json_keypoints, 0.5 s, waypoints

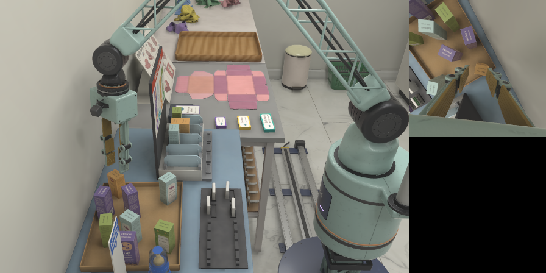R 842 78 140, 6 11 -99, 80 -60 -2, 51. Camera 556 1067 914, 1 -83 -56, -100 -1 0
{"arm": {"points": [835.5, 64.8, 259.2, 813.6, 99.0, 140.8, 870.5, 56.2, 139.3]}}

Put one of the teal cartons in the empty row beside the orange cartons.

{"arm": {"points": [843.8, 61.7, 243.9, 827.6, 97.6, 125.1, 881.5, 51.1, 125.0]}}
